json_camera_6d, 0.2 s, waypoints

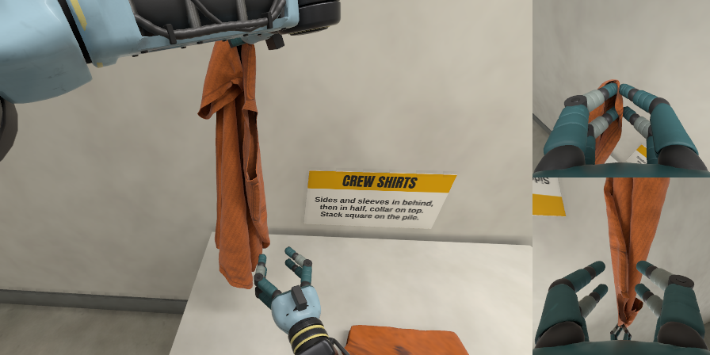R 22 175 501, -30 -51 81, -95 18 -24, 40, tips 19 -29 131, 19 28 131, -19 28 131, -19 -28 131. L -42 -274 428, -37 -40 84, 86 -50 14, 0, tips 18 4 130, 19 -11 131, -19 -8 130, -19 7 130. Base. Head 3 32. Camera 1663, 0 -85 -53
{"right": {"position": [0.022, 0.175, 0.501], "rotation": [0.026, 0.843, 0.538, -0.954, 0.181, -0.238], "gripper": 0.040, "thumb": [0.019, -0.029, 0.131], "index": [0.019, 0.028, 0.131], "middle": [-0.019, 0.028, 0.131], "ring": [-0.019, -0.028, 0.131]}, "left": {"position": [-0.042, -0.274, 0.428], "rotation": [-0.359, -0.771, -0.526, 0.857, -0.496, 0.142], "gripper": 0.000, "thumb": [0.018, 0.004, 0.130], "index": [0.019, -0.011, 0.131], "middle": [-0.019, -0.008, 0.130], "ring": [-0.019, 0.007, 0.130]}, "base": [0.000, 0.000, 0.000], "head": [0.052, 0.551]}

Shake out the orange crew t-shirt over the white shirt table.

{"right": {"position": [0.020, 0.175, 0.501], "rotation": [0.003, 0.849, 0.529, -0.957, 0.156, -0.246], "gripper": 0.040, "thumb": [0.019, -0.029, 0.131], "index": [0.019, 0.028, 0.131], "middle": [-0.019, 0.028, 0.131], "ring": [-0.019, -0.028, 0.131]}, "left": {"position": [-0.042, -0.274, 0.428], "rotation": [-0.349, -0.772, -0.532, 0.862, -0.487, 0.142], "gripper": 0.000, "thumb": [0.019, -0.025, 0.108], "index": [0.019, 0.032, 0.095], "middle": [-0.019, 0.033, 0.096], "ring": [-0.019, -0.033, 0.096]}, "base": [0.000, 0.000, 0.000], "head": [0.052, 0.554]}
